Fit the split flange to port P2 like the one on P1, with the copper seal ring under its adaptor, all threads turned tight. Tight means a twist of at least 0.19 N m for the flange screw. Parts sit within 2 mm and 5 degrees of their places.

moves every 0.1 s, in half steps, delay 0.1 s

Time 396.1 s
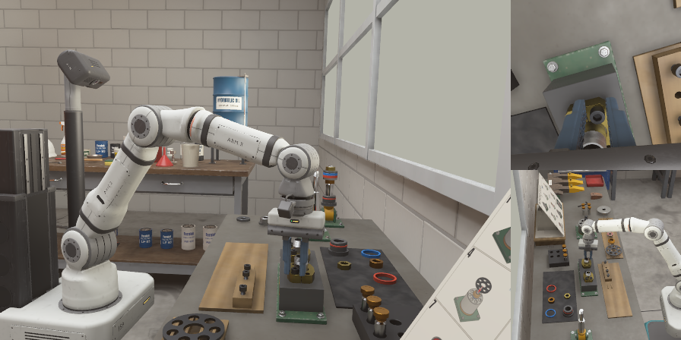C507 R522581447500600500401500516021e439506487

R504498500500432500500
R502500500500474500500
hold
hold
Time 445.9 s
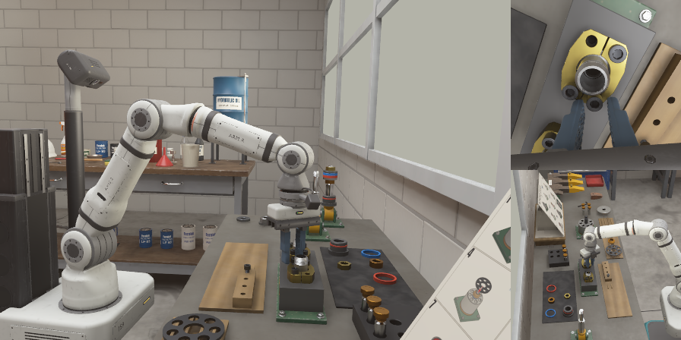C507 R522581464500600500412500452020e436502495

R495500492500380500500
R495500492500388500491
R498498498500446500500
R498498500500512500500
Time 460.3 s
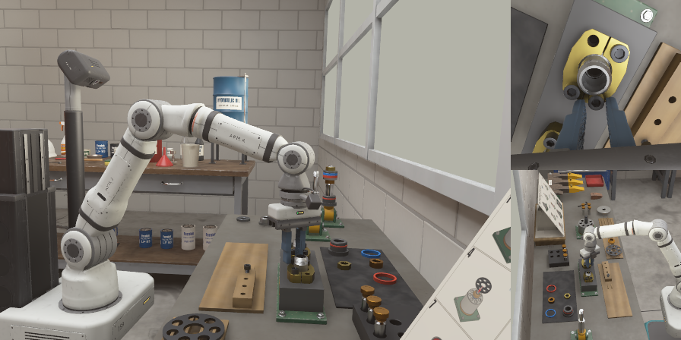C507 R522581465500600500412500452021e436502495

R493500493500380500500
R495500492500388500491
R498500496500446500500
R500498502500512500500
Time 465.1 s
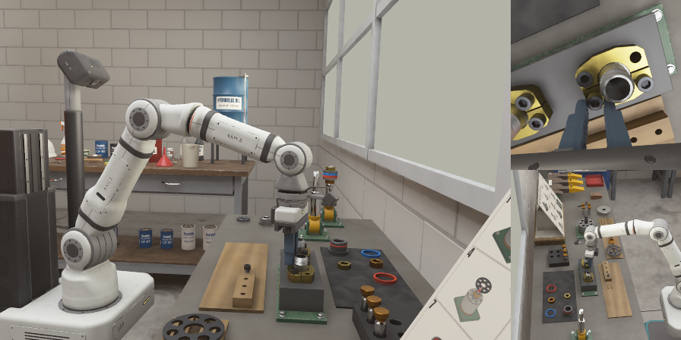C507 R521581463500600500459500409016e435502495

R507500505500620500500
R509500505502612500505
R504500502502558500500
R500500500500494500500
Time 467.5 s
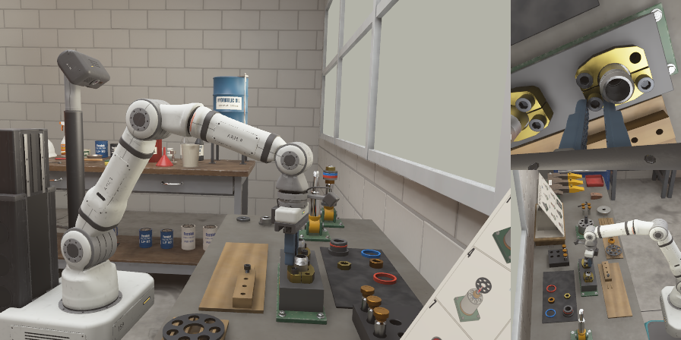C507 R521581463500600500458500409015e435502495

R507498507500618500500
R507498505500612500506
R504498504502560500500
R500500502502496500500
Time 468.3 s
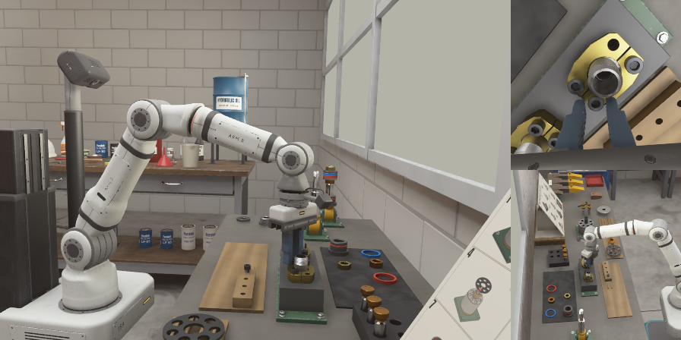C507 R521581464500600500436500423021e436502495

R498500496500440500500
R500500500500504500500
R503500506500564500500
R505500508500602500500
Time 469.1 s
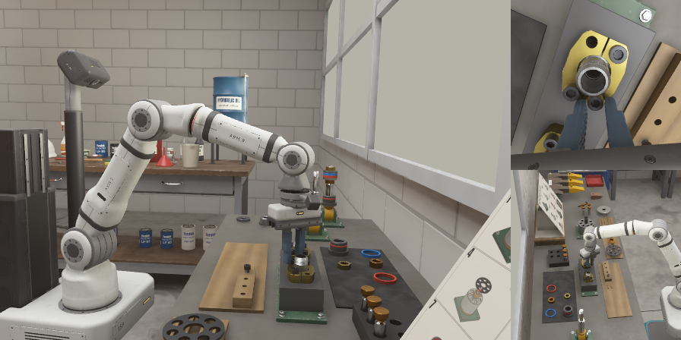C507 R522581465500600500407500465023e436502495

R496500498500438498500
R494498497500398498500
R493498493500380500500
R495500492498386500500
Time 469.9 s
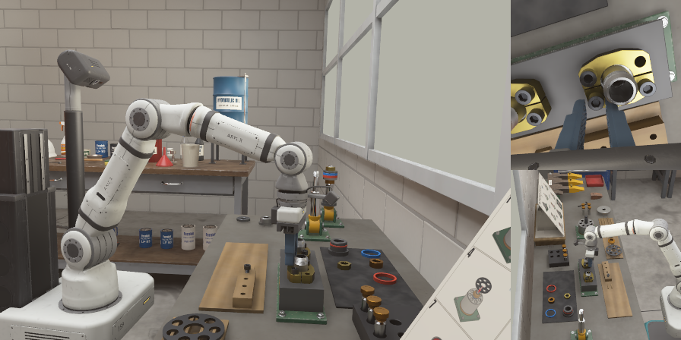C507 R521581463500600500474500403020e435502495

R500500500500514500491
R502500500500534500500
R502500502500570500500
R505500506500602500500
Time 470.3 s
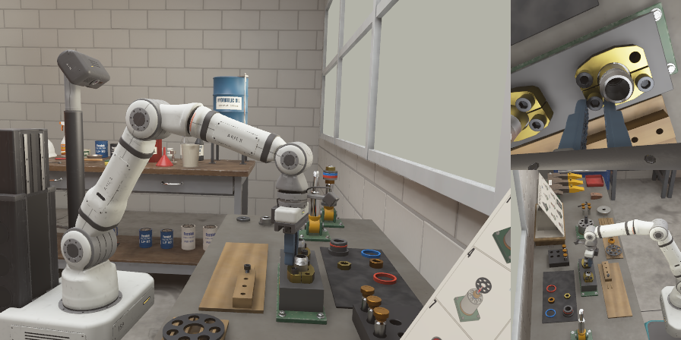C507 R521581463500600500458500409016e435502495

R507500505500618500500
R506500503500610500505
R504500502500554500500
R500500500500488500500
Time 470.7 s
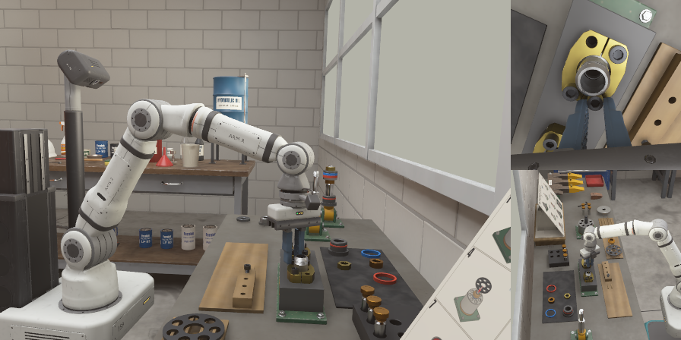C507 R522581464500600500407500464016e436502495

R496500496500430500500
R493500495500396500500
R493498493500382500500
R495498494500390500491
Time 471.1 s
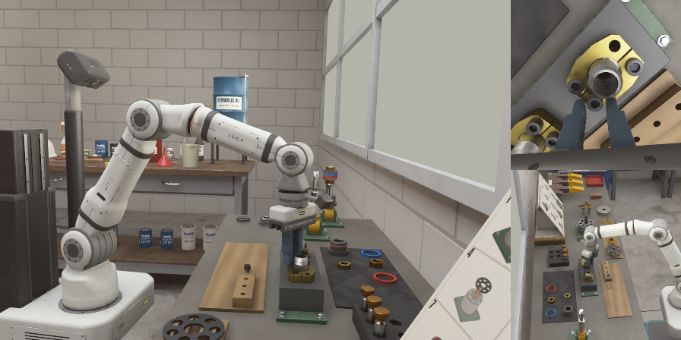C507 R521581464500600500439500421021e436502495

R498500498500444500500
R500500502500510500500
R502500504500570500500
R505500506500606500500
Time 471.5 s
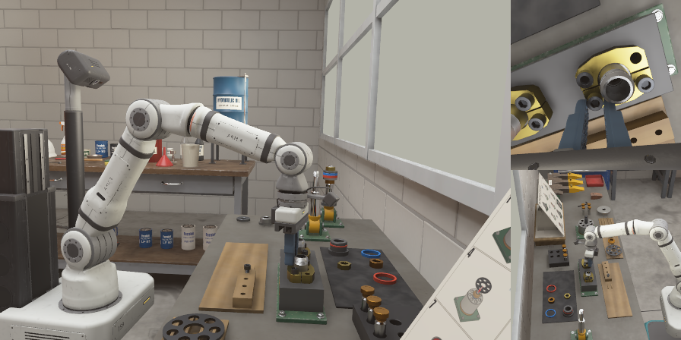C507 R521581463500600500459500409016e435502495

R507500505500620500500
R506500503500610500505
R504498502500554500500
R500498500500488500500
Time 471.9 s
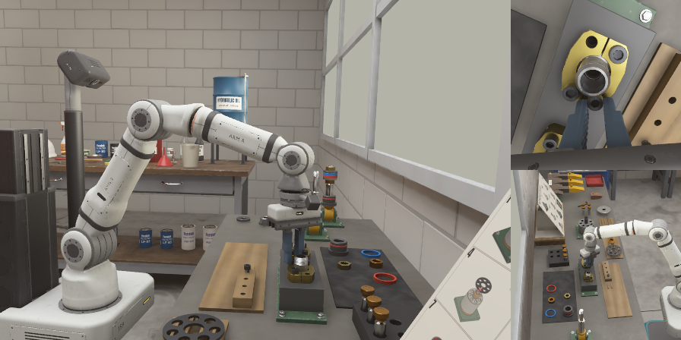C507 R522581464500600500407500464016e436502495

R496500496500430500500
R493500495500396500500
R493500493500382500500
R495500494500390500491
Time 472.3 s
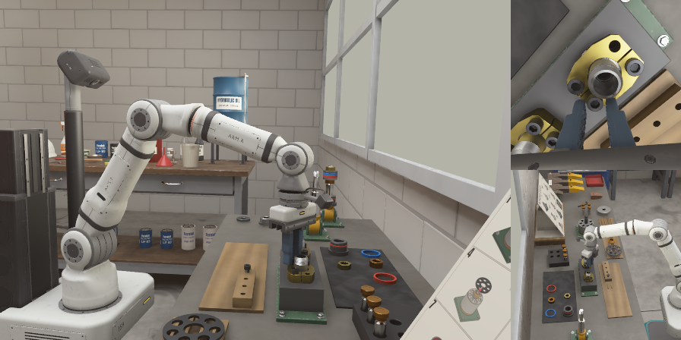C507 R521581464500600500439500421021e436502495

R498500498500444500500
R500500502500510500500
R502498504500570500500
R505498506500606500500
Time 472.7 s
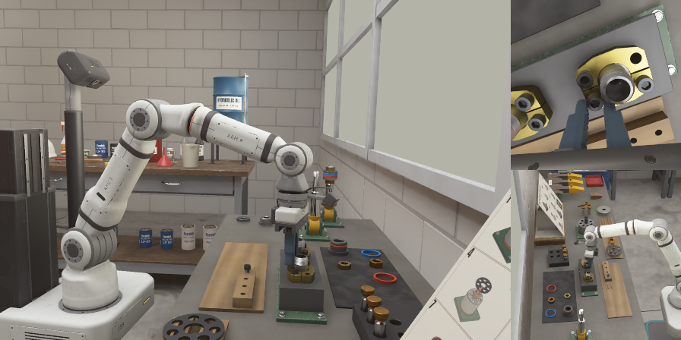C507 R521581463500600500459500409015e435502495

R507498505500620500500
R506498503500610500505
R504498502500554500500
R500498500500488500500
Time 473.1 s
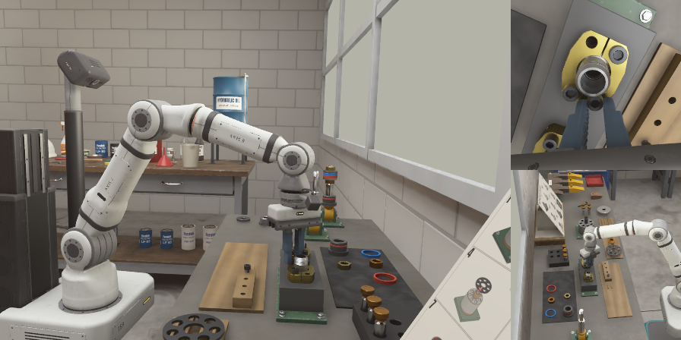C507 R522581464500600500407500464019e436502495

R496500498500430500500
R493500495500396500500
R493500493500382498500
R495500492500390500491
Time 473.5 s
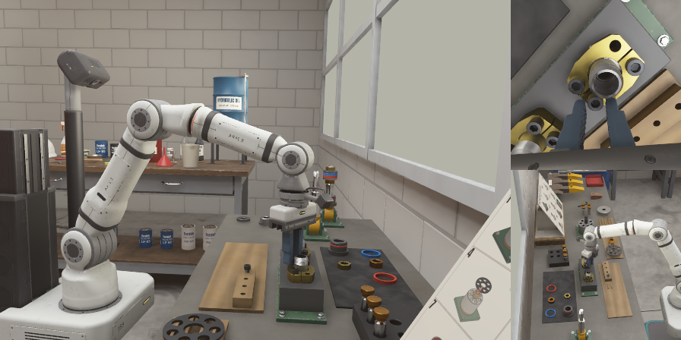C507 R521581464500600500439500421020e436502495

R498500498500444500500
R500500502500512500500
R501500506500570500500
R503498506500604500500
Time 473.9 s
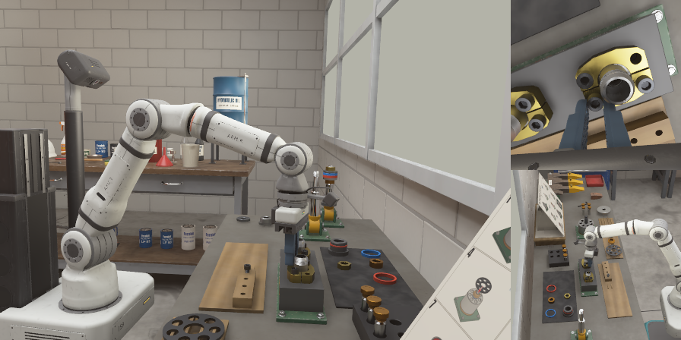C507 R521581463500600500459500409015e435502495

R505498506500620500500
R507498505500612500506
R502498504500554500500
R498498500500488500500
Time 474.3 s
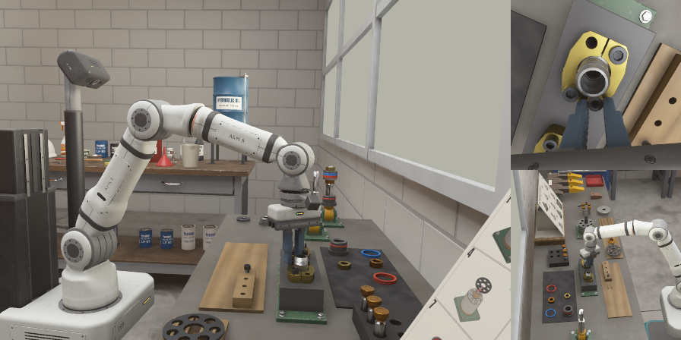C507 R522581464500600499407500464017e436502495

R496500496500430500500
R493500495500396500500
R493500495500380500500
R495498492500386500500
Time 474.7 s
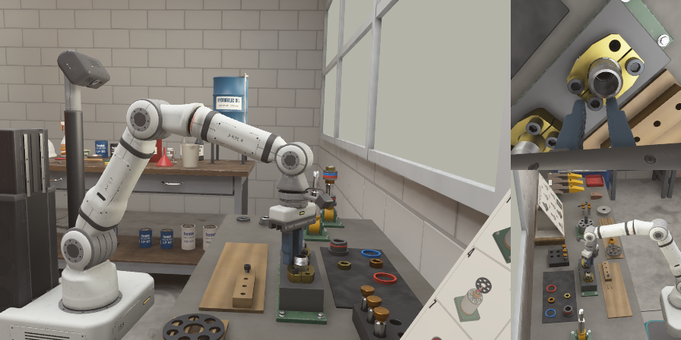C507 R521581464500600500439500421021e436502495

R497500494500428500500
R500500498500472500500
hold
hold
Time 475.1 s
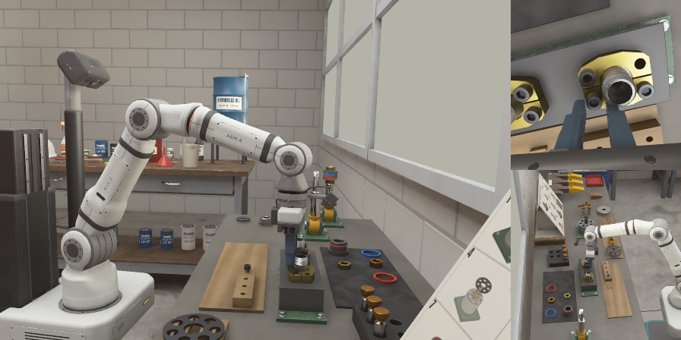C507 R521581463500600500479500402021e435502494

R500500504500518500491
R501500506500542500500
R503498506500576500500
R505498508500606500500
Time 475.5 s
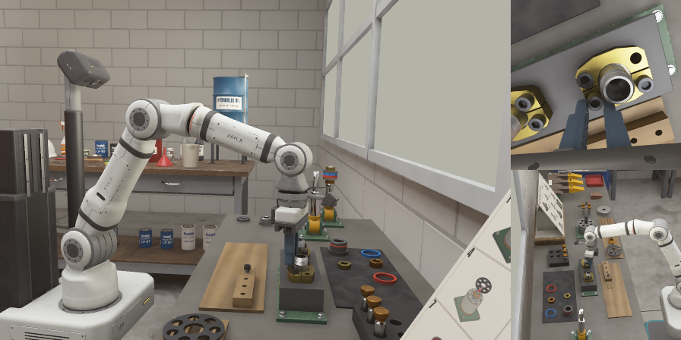C507 R521581463500600500459500409015e435502495

R507498507500620500500
R507498505502612500506
R504498504502558500500
R502498500500496500500
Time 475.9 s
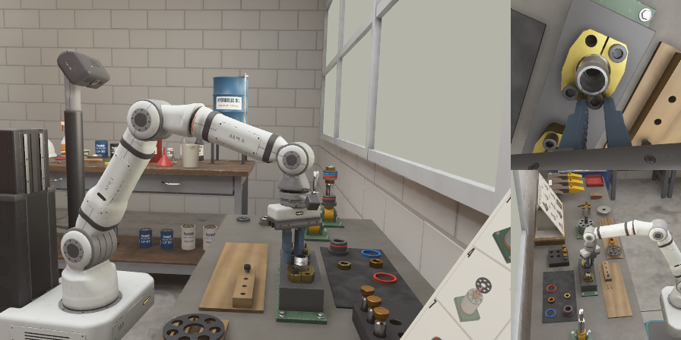C507 R522581465500600500407500464019e436502495

R496500498500436500500
R494502497500398500500
R493500493500380498500
R495500492500388500491
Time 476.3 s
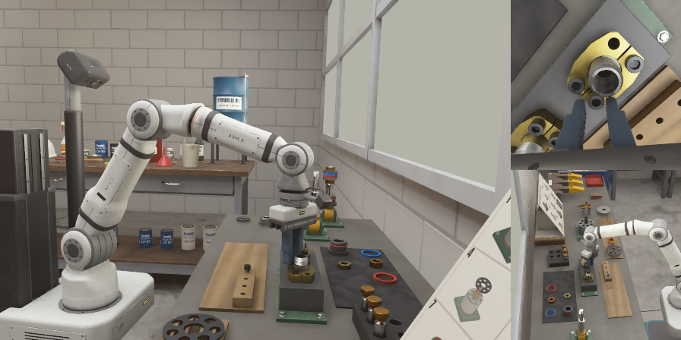C507 R521581464500600500436500423021e436502495

R496498496500438500500
R500500500500498500500
R502500504500558500500
R505500508500600500500
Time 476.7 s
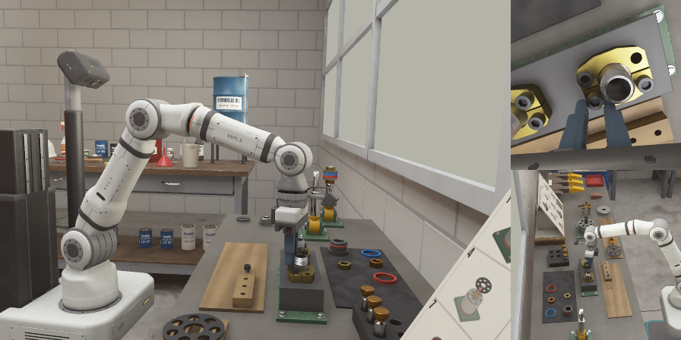C507 R521581463500600500461500408016e435502495

R505500508500620500495
R507500505502612500510
R504500504502564500505
R502500500500506500500
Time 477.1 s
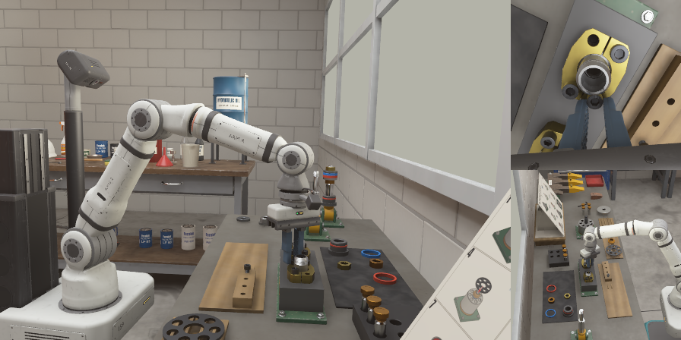C507 R522581465499600500408500461016e436502495

R500498496500450500500
R497498494500414498500
R497498492500398498500
R499498494500402500480
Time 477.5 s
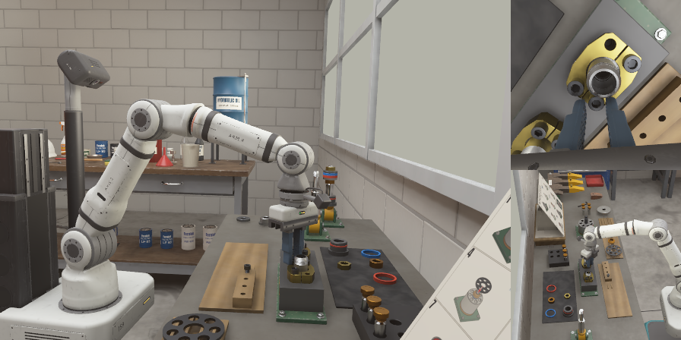C507 R522581464500600500431500428020e436502495

R502498496500438500500
R502498500500476500500
R502498500
R502498500500506500500
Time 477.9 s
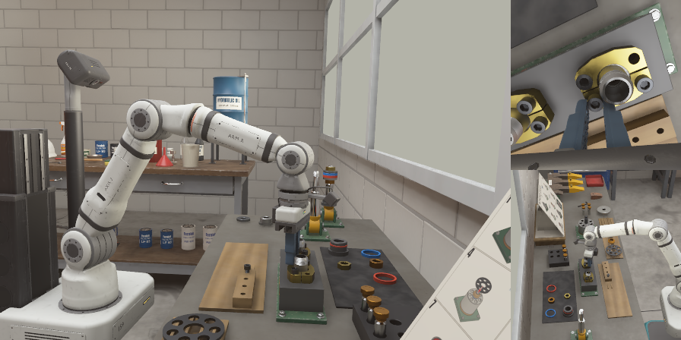C507 R521581463500600500462500407015e436502494

R502498502500534500500
R504498502500566500500
R504498504500594498500
R504498504500602498500
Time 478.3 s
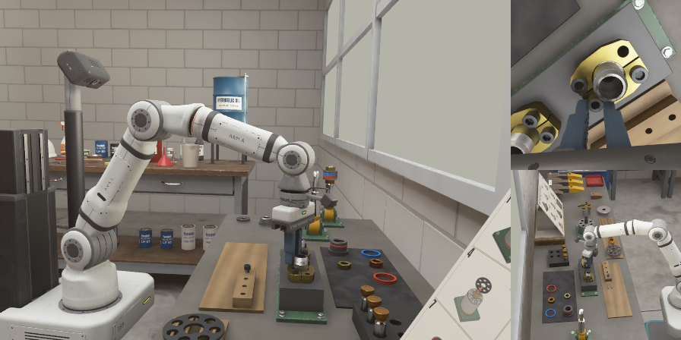C507 R522581463499600500435500424015e436503494

R502498504500570500500
R502498502500528500500
hold
hold
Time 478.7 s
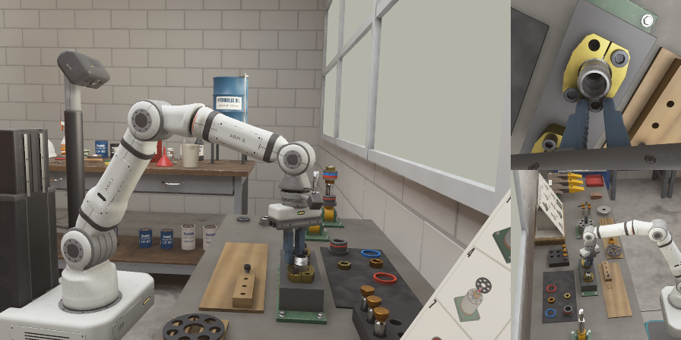C507 R522581464500600500410499455015e436503495

R500498500502502500510
R500498500502500500506
R500498500500500500500
R500500500
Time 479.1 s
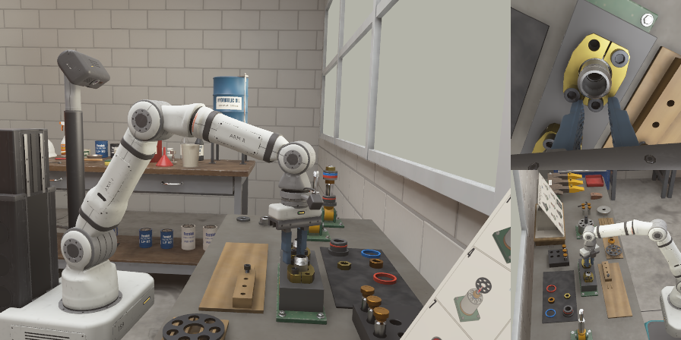C507 R522580464500600500410500456025e437503495

hold
hold
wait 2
R500488500
R498474502
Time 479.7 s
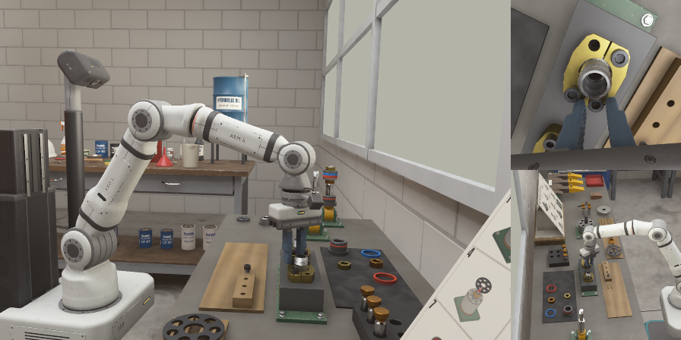C507 R522580464499600500410499456021e437503495

R489454507
R473440515500498500511
R445452530
R420480545500496500500
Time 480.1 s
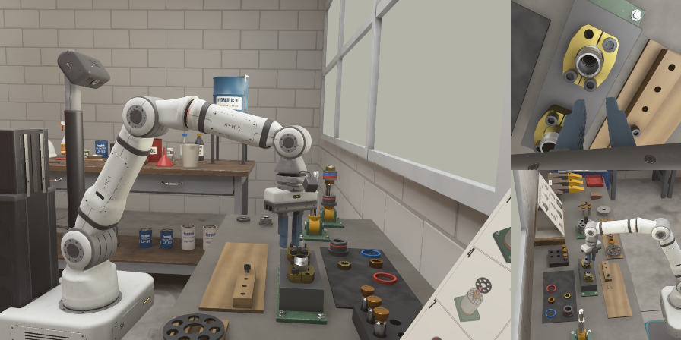C507 R519570466500600500411500455024e433500496

R411512550500494500500
R419536547500494500500
R438554537
R458558525500498500500
